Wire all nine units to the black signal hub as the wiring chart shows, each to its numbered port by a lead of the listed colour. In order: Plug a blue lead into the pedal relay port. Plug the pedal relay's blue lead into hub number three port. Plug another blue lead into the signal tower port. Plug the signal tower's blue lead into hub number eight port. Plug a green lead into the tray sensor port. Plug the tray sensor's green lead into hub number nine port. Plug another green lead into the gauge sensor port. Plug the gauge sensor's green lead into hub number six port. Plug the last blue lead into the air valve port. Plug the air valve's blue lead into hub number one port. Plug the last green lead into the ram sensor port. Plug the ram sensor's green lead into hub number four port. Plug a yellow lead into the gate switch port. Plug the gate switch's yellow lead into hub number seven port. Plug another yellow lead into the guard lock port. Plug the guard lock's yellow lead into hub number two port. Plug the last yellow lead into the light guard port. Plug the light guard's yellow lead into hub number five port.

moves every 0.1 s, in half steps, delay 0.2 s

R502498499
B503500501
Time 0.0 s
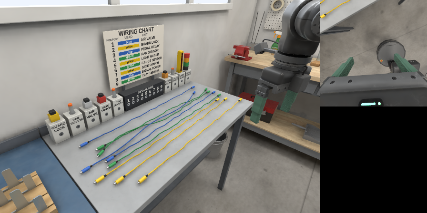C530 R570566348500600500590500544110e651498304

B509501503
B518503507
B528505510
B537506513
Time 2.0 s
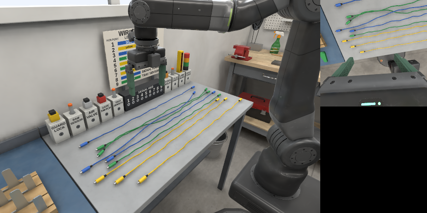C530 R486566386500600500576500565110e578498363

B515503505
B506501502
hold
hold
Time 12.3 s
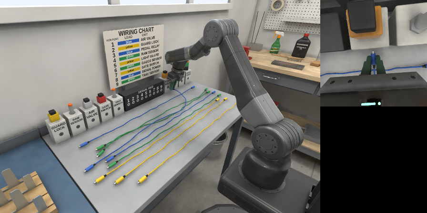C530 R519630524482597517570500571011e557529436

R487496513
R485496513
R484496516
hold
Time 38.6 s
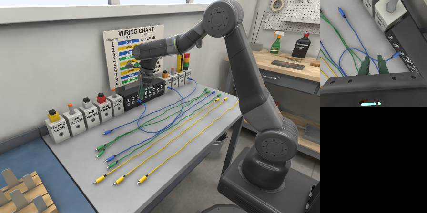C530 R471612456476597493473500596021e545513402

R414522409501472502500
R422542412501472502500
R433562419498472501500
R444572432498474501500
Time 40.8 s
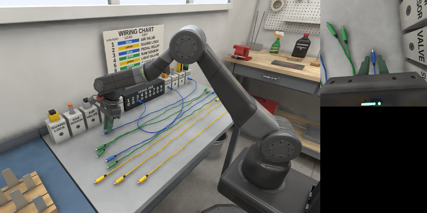C530 R438636419480597483435500576021e520531391

hold
hold
R503498501500500500479
hold
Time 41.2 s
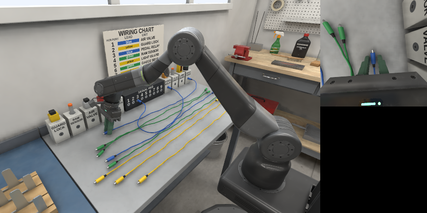C530 R438639419481597483434500575021e519532391

hold
hold
hold
hold
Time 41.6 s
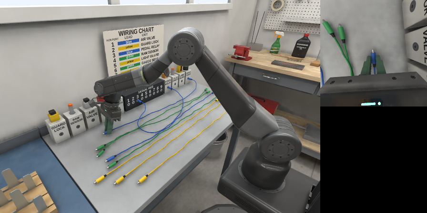C530 R438639419481597483434500575011e519532392

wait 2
R502472499500508500500
R504446501500518500500
R515426501501532502500
R534426506500544500500
R565428516500548500500
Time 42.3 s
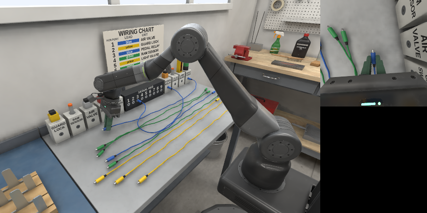C530 R438632419479597485442500581011e521529391

R591436526500548500500
R610448537500546500500
R616460543499544498500
R615474554499544498500
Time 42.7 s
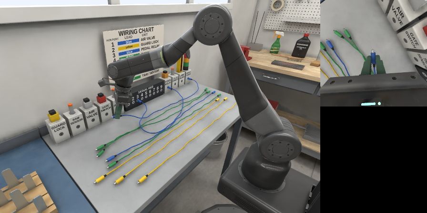C530 R453617423475596493473500596011e535516388

R613484561499544498500
R610494571501544497500
R606498578501544497500
R599498587499546498500
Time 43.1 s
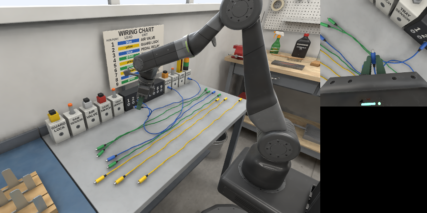C530 R477613435474597501506501600011e552506388

R593498593500546500500
R583500601502546499500
R572500609502546499500
R559500617502544499500
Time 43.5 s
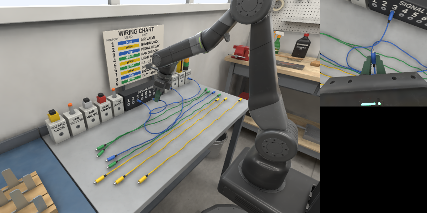C530 R495613452476597508534501594011e562503392

R545502622502542499500
R526518622502532499500
R508538618502520499500
R490558602502510499500
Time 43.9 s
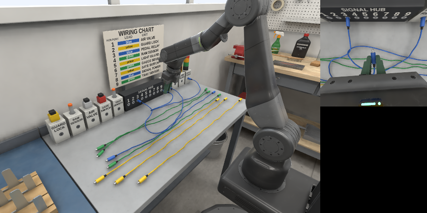C530 R509613479480597516565500576011e562505402

R479566587
R474560566
R477546544
R484524522
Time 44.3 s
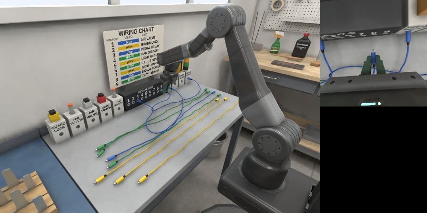C530 R507625500482597518570500571011e554517419

hold
hold
hold
hold
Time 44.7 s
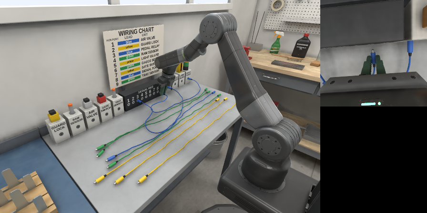C530 R504630505482597518570500571011e550523425

hold
hold
R499498496
hold
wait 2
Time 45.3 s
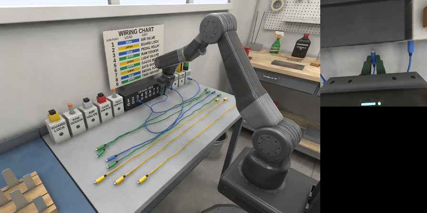C530 R504630505482597518570500571011e550523425

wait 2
R495498504498500501500
R491498510497500499500
R489500512
R489498510
R489498510500500500500
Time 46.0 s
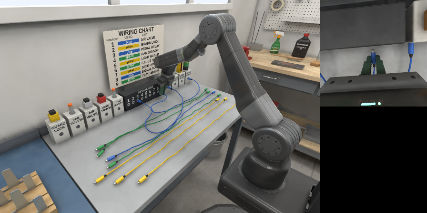C530 R502630506482597517570500571011e550524426

R487498513
R485498513
R484498516
hold
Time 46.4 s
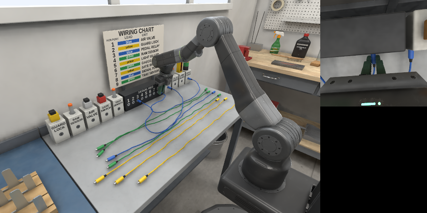C530 R501630507483597516570500571011e548527427

R492498507
R495498504
R498498501
R500498500
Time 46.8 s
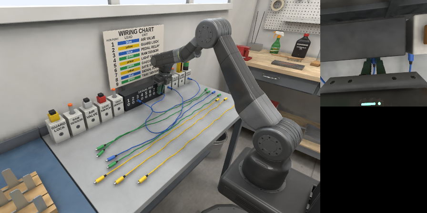C530 R500630508484597516570500571011e547528428

hold
hold
R501498497500500500500
hold
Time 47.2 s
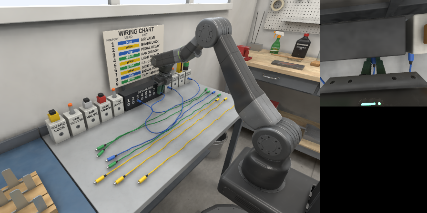C530 R500630508483597516570500571011e548527428

hold
hold
R501498497500500500510
hold
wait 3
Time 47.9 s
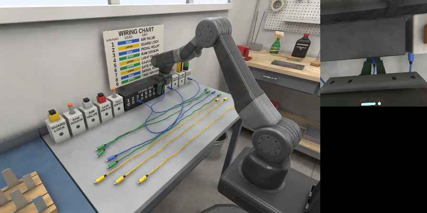C530 R500630508483597516570500571011e548527428

hold
R503488497
R511460488
R513432470503496501500
R510414442503484501500
